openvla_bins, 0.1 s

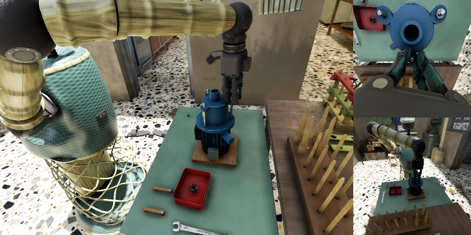R 187 -75 652, 13 81 57, 54 -54 65, 18. Camera 597, -13 -81 -57

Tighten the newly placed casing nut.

128 128 129 122 94 104 41
